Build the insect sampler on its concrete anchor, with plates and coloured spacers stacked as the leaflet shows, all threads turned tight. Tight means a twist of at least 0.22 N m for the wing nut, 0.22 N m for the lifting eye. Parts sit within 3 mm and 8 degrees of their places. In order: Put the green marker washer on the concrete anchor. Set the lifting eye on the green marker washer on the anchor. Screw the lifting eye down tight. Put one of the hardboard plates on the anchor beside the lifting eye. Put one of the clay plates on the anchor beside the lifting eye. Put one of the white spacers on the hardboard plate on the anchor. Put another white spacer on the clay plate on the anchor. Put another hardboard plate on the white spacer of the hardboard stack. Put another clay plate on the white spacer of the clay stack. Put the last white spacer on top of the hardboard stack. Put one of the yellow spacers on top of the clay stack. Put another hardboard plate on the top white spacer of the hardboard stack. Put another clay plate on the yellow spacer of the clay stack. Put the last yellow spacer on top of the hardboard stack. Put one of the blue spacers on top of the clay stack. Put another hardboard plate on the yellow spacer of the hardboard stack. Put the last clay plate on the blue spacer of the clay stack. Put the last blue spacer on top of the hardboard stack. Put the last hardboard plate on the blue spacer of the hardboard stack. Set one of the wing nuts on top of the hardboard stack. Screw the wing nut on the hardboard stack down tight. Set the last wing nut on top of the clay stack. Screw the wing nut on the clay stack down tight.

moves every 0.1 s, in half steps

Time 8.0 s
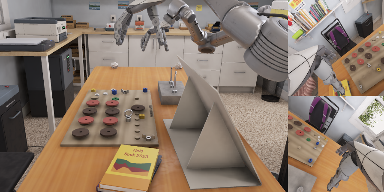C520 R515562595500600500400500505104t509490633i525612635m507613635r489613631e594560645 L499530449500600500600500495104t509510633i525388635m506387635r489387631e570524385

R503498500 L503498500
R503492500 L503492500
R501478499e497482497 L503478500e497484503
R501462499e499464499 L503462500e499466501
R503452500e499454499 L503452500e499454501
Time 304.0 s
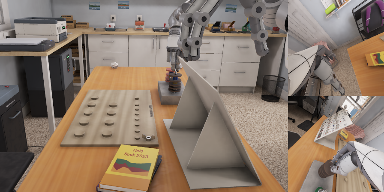C520 R537574546500600500478500402008t516535636i525559636m506560635r489546562e605474600 L531518348500600500596500529104t509510633i525388635m506387635r489387631e619513312

Rt499512497i499495498
Rt499512496m500498499
R504500499t499512497
R504494499t499512496
R506492497t499511497
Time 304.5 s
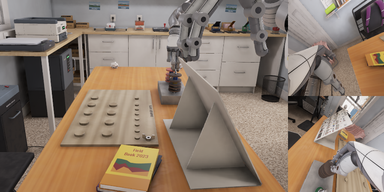C520 R538574546500600500478500402008t516536635i526560636m506561635r489546562e605474600 L531518348500600500596500529104t509510633i525388635m506387635r489387631e619513312

Rt498511497
Rt498510498
R501496499t498510498i498493498
Rt498511497
Rt498511497
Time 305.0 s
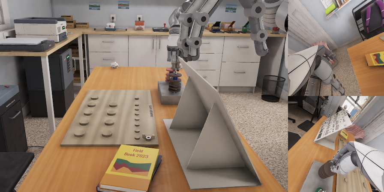C520 R538573546500600500478500402008t516536635i526560636m506561635r489546562e606473600 L531518348500600500596500529104t509510633i525388635m506387635r489387631e619513312

Rt498511497
Rt498510497i499493497
Rt498510497
R503500500t498511497
R503502500t499510497i498495498
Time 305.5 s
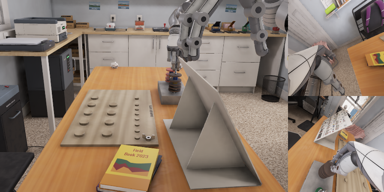C520 R538574546500600500478500402008t516536635i526560636m506561635r489546562e606473600 L531518348500600500596500529104t509510633i525388635m506387635r489387631e619513312

R503504500t499509497m500498499r500500501
R501504499t499509497i499495498
Rt499508498r500499502
Rt499509498
R503500500t499509498
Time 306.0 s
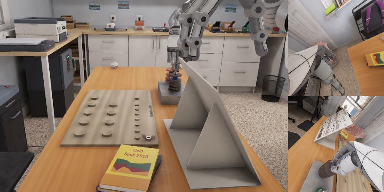C520 R538574546500600500478500402009t516535635i526560635m506561635r489545564e605474600 L531518348500600500596500529104t509510633i525388635m506387635r489387631e619513312

Rt499510498
Rt499509497m500497499
R503500500t499509497i498494498
R503502500t498509497r500501499
R503506500t498509498
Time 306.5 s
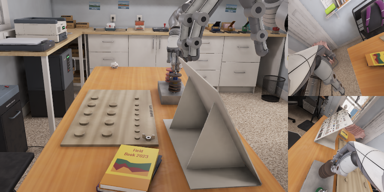C520 R538575546500600500478500402008t516536635i526560636m506561635r489545563e605474600 L531518348500600500596500529104t509510633i525388635m506387635r489387631e619513312

R503506500t498509498
R503506500t498510498m500496499
R503506500t498510497r500500499
R503504500t498510497
Rt498510497
Rt498510498
Rt498510498
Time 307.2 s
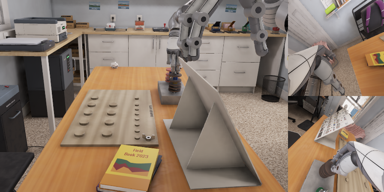C520 R538577546500600500478500402008t516536635i526560636m507561636r489546562e604475600 L531518348500600500596500529104t509510633i525388635m506387635r489387631e619513312

Rt498510498
R504500499500508500500t498510497
R504500499500524500500t498510497
R504500502500536500500t498510497
R504500502500540500500t498510497e518490499
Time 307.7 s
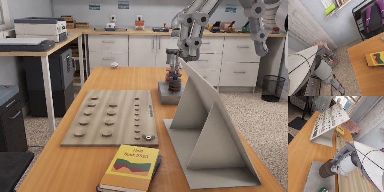C520 R538577546500600500461500408008t516536635i526560636m507562636r489546562e606473600 L531518348500600500596500529104t509510633i525388635m506387635r489387631e619513312

R504498502500542500500t498510497
R503498503500542500500t498509497
R503498500499532501500t499505499i499497499m500498499
R504498499499516501500t500499500i500499500m500499500
Ri500501500m500501500
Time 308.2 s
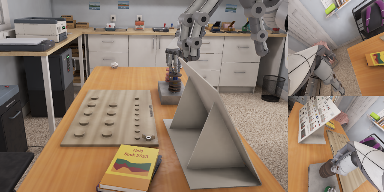C520 R538577546501600500439500421010t516535635i526561636m507563636r489546562e610469599 L531518348500600500596500529104t509510633i525388635m506387635r489387631e619513312

Rt500499500
Ri500501500m500501500
Rt500499500i500501500m500501500
Rt499496500i500505500m500504500
Rt499494499i499510499m500508499r500499504
Rt499496499i499508499m500508498r500499506
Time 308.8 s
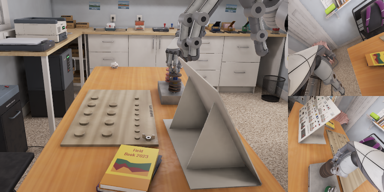C520 R538577546500600500439500421022t515531635i526569635m507570636r489545564e610469599 L531518348500600500596500529104t509510633i525388635m506387635r489387631e619513312

Rm500504499r500499506
Ri500501500m500500501r500499505
Rt500501500m500498501
Rr500499502
hold
Rr500500501
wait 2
